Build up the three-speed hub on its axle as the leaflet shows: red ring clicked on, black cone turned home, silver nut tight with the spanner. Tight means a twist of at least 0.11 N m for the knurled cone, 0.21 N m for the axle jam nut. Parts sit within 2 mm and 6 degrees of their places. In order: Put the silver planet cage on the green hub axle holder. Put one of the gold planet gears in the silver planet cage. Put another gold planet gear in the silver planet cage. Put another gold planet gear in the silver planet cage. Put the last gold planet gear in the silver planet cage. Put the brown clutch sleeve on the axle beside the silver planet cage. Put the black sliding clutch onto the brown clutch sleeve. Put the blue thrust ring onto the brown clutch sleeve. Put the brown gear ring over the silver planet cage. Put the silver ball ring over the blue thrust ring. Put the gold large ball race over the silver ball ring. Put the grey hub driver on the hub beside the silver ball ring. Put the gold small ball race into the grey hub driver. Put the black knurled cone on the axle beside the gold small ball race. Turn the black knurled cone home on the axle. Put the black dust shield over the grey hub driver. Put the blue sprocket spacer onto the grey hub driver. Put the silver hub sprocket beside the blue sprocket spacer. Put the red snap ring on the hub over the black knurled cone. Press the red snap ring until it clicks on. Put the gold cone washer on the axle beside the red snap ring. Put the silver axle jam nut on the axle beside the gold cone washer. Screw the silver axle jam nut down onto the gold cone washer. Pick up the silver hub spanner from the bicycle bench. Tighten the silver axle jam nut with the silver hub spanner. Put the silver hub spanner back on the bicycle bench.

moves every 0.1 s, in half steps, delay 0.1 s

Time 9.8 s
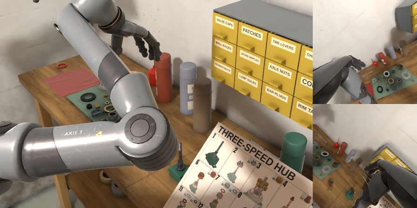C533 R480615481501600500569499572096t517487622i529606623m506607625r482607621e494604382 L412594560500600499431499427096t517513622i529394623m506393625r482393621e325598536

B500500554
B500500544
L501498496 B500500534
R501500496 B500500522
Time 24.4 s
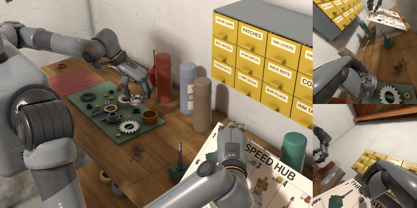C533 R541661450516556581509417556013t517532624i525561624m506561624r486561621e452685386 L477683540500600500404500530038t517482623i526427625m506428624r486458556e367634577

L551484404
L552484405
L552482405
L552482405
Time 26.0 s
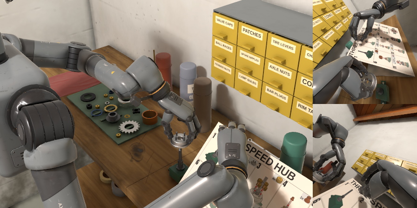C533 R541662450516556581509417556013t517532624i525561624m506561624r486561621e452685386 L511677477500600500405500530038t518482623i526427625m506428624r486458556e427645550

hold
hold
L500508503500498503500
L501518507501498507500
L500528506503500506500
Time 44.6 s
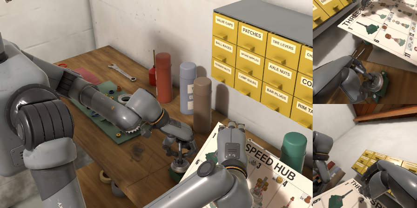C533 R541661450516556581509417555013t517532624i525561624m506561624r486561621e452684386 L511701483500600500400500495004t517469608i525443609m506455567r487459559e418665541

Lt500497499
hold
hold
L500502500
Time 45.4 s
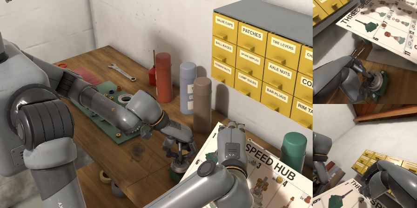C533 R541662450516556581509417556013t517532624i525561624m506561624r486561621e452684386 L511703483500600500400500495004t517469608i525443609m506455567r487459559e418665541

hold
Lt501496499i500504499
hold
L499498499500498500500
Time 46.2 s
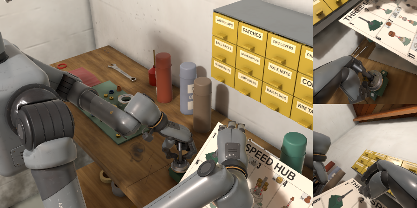C533 R541662450516556581509417556013t517532624i525561624m506561624r486561621e452684386 L510704484501600500402501482003t517468608i525443609m506455567r487459559e417667539

L490500499500468500500e507508476
L490500499500468500500
L493500499500468500500
L494500497501468501500
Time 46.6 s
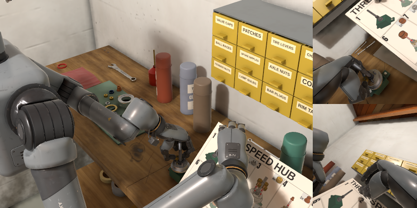C533 R541661450516556581509417556013t517532624i525561624m506561624r486561621e452684386 L508703483500600500409500458003t517468608i525443609m506455567r487459559e418669534

L494500497501468501500
L494500497501468499500
L494500497501468499500
L494500497500470500500
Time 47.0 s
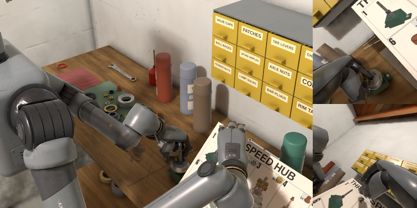C533 R541662450516556581509417556013t517532624i525561624m506561624r486561621e452684386 L507704483501600500423501437003t517468608i525443609m506455567r487459559e420671527

L496500499500480500500
hold
hold
hold
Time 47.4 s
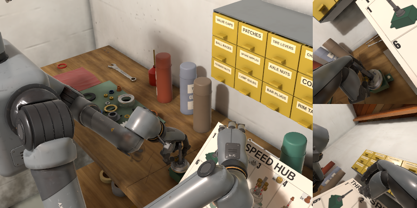C533 R541662450516556581509417556013t517532624i525561624m506561624r486561621e452684386 L507704483500600500431501428003t517468608i525443609m506455567r487459559e421672523

Lt500499500i500502499
Lt499500500i500501500
Lt500501500i500499500
Lt500502500i500498500
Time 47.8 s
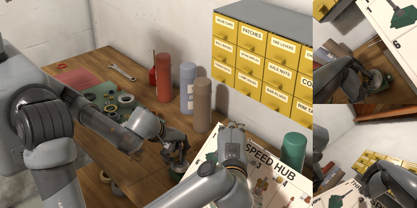C533 R541662450516556581509417556013t517532624i525561624m506561624r486561621e452684386 L507704483500600501431501428004t516469608i525443610m506455567r487459559e421672523

Lt500502500i500497500
Lt500503500i500497500
Li500496500m500500501r500500501
Lt501500500i501496500m500501504r500501504
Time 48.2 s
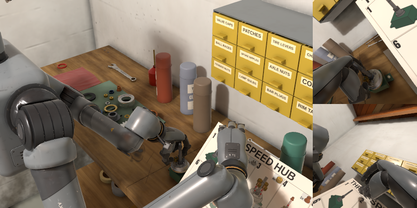C533 R541661450516556581509417556013t517532624i525561624m506561624r486561621e452684386 L507704483500600501430501428008t516472608i525439610m506455567r487459559e421672523

Li500497499m500500505r500501505
Lm500500505r500501505
Lm500500504r500500504
hold
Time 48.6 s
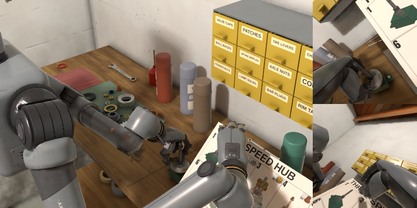C533 R541661450516556581509417556013t517532624i525561624m506561624r486561621e452684386 L507704483500600501430501428009t517471608i526436609m506456572r487460565e421672523

Lm500500502
Lm500500501
hold
L500486500e510490510
L500464500e520476520
L500446500e523472517
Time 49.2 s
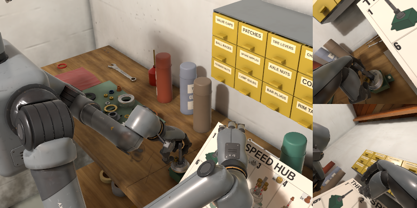C533 R541662450516556581509417555013t517532624i525561624m506561624r486561621e452684386 L507701483500600501431501428009t517471608i526436609m506456575r487459566e422671524

L500434500e521476507
L500428500e521480501
L499426499e525468508
L497430500e530454521
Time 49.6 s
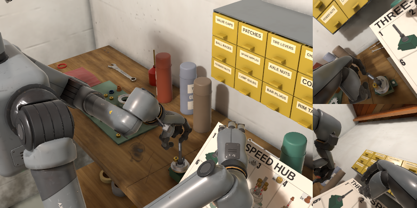C533 R541662450516556581509417555013t517532624i525561624m506561624r486561621e452684386 L507687483500600500430501428009t517471608i526436609m506456575r487459566e427665526

L496434504e530446530
L484446516500508500500t500502500i500498500e514454548
L469466531500520500500e486476565
L453486547499530501500e456498575
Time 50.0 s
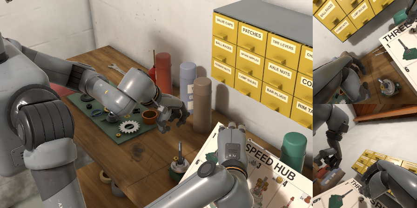C533 R541662450516556581509417555013t517532624i525561624m506561624r486561621e452684386 L504674485501600501427501431010t517472608i526435609m506456575r487459566e432655533

L444498554500534503500e435508579
L439506555501536501500
L439514555500538500500
L444522554499536501500
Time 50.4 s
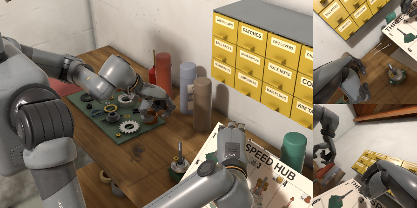C533 R541661450516556581509417555013t517532624i525561624m506561624r486561621e452684386 L492674497501600501412501453011t517473608i526434609m506456575r487459566e419656550

L445530552500536503500
L446536551501536501500
L445538552500536500500
L446540551499536501500
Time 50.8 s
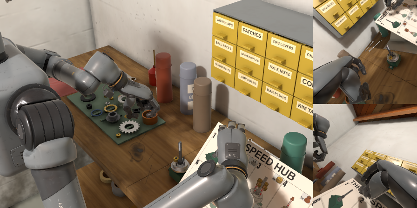C533 R541662450516556581509417555013t517532624i525561624m506561624r486561621e452684386 L481681508501600501402501479011t517473608i526434609m506456575r487459566e397657564

L446540551500536500500e387464534
L446540551500536500500
L446540551500536500500
L449542551499536501500
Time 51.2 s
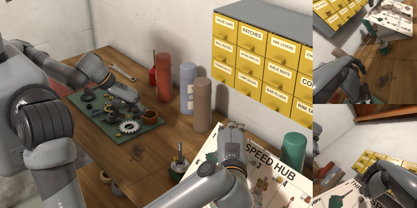C533 R541661450516556581509417555013t517532624i525561624m506561624r486561621e452684386 L469690520501600501400501507011t517473608i526434609m506456575r487459566e372650572

L451544550499538501500
L459544541500532500500
L470546530500520500500
L482544518499510501500
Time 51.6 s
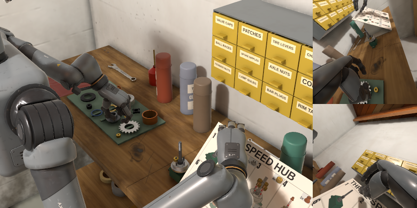C533 R541661450516556581509417555013t517532624i525561624m506561624r486561621e452684386 L459699530501600500405501532011t517473608i526434609m506456575r487459566e356638574

L493536507500504500500
L497526503
hold
L500502500
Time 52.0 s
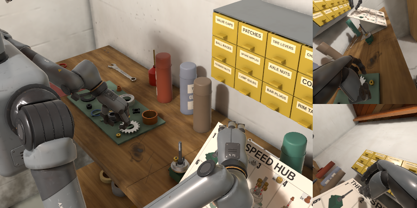C533 R541661450516556581509417556013t517532624i525561624m506561624r486561621e452684386 L457706532501600500406501535011t517473608i526434609m506456575r487459566e353638573

hold
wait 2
L504514499
L507528499
L506534500
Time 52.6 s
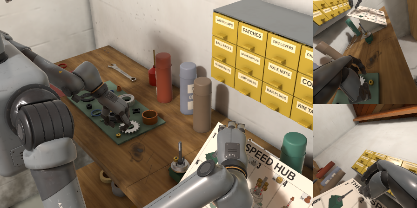C533 R541661450516556581509417556013t517532624i525561624m506561624r486561621e452684386 L458708531501600500406501535011t517473608i526434609m506456575r487459566e354640573

L501534501
L499530501
L499522499
L499518499
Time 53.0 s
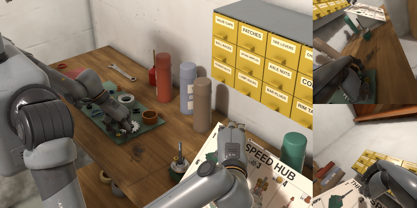C533 R541661450516556581509417556013t517532624i525561624m506561624r486561621e452684386 L458715531501600500406501535011t517473608i526434609m506456575r487459566e355644572

L500514500
hold
Lt500501500
hold
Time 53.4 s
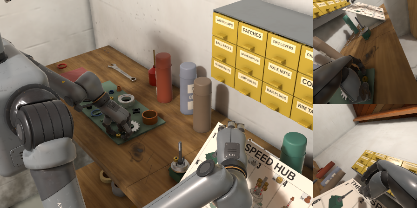C533 R540661450516556581509417556013t517532624i525561624m506561624r486561621e452684386 L458717531501600500406501535011t517473607i526434609m506456575r487459566e355646571

hold
L500502500
L500500500t500498501i500502501
Lt500496501i500504501
Li500505500
Lt500496500i499505500
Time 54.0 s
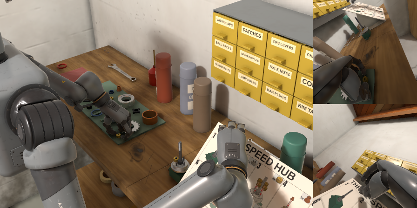C533 R541661450516556581509417555013t517532624i525561624m506561624r486561621e452684386 L458717531501600500406501535009t517472608i525436609m506456575r487459566e355646571

Li499505500
Li500505500
Lt500498500i500505500
Lt500502500i500501500
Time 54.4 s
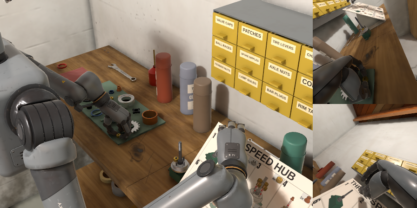C533 R541661450516556581509417555013t517532624i525561624m506561624r486561621e452684386 L458717531501600500406501535004t517469608i525442609m506456575r487459566e355646571

Lt500499499i500502498m500500499r500500499
L499502501m500500497r500500497
Lt501497499i500503499
Lm500500497r500500497
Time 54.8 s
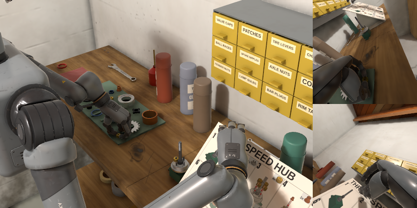C533 R541661450516556581509417556013t517532624i525561624m506561624r486561621e452684386 L458717531501600500406501535003t517469607i525443608m506456573r487459565e355646571

Lm500500497r500500497
Lt500497500i500503499m500500497
Lm500500497r500499497
L500500500
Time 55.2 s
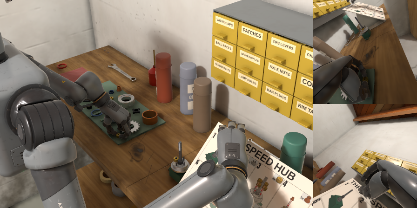C533 R541661450516556581509417555013t517532624i525561624m506561624r486561621e452684386 L458717531501600500406501535003t517469607i525443609m506456569r487459561e355646571

L500492500
L500482500
L500472500
L500462500
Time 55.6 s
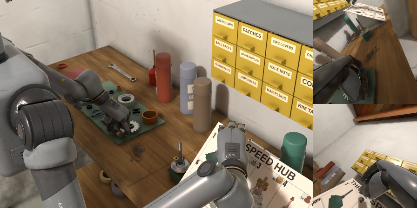C533 R541662450516556581509417556013t517532624i525561624m506561624r486561621e452684386 L458714531501600500406501535003t517469608i525443609m506456568r487458560e354645571

L503450497
L510442493
L525440477499504501500
L541444465499506501500
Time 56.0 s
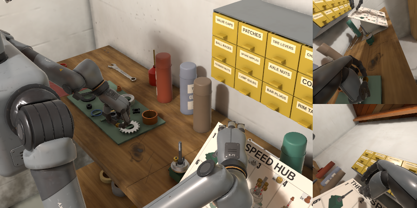C533 R540661450516556581509417556013t517532624i525561624m506561624r486561621e452684386 L460703530501600500406501535003t517469608i525443609m506456568r487458560e355640573

L558450450500508500500e575516510
L572454439500510500500e596524505
L575458436500510500500e606524498
L576456435500510500500e607516494
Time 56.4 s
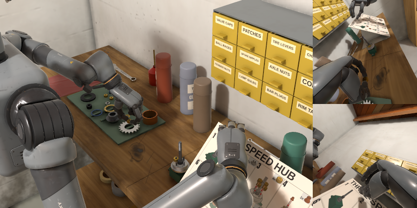C533 R541661450516556581509417556013t517532624i525561624m506561624r486561621e452684386 L473692518500600500409500541003t517469608i525443609m506456568r487458560e371642575

L576456435500508500500
L575456436500508500500
L573458435500510497500
L573460435500510497500
